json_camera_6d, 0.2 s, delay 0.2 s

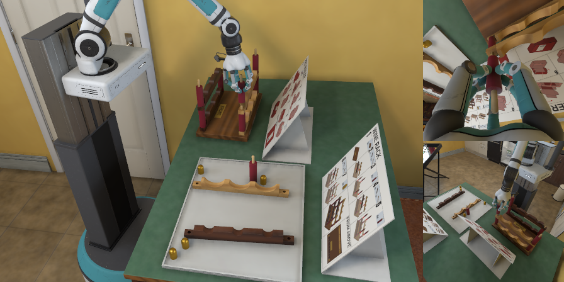R 118 -211 1606, 22 84 50, 97 -12 -22, 21, tips 0 -18 146, 18 -6 145, 11 15 146, -11 15 145, -17 -6 145. Base. Camera 1043, -7 -80 -60
{"arm": {"position": [0.118, -0.211, 1.606], "rotation": [0.124, -0.534, 0.836, 0.968, -0.118, -0.219], "gripper": 0.021, "thumb": [0.000, -0.018, 0.146], "index": [0.018, -0.006, 0.145], "middle": [0.011, 0.015, 0.146], "ring": [-0.011, 0.015, 0.145], "little": [-0.017, -0.006, 0.145]}, "base": [0.000, 0.000, 0.000]}

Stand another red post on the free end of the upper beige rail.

{"arm": {"position": [0.120, -0.196, 1.617], "rotation": [0.125, -0.536, 0.835, 0.968, -0.119, -0.222], "gripper": 0.019, "thumb": [0.000, 0.010, 0.125], "index": [-0.020, 0.005, 0.112], "middle": [-0.012, -0.018, 0.113], "ring": [0.012, -0.017, 0.113], "little": [0.020, 0.006, 0.113]}, "base": [0.000, 0.000, 0.000]}
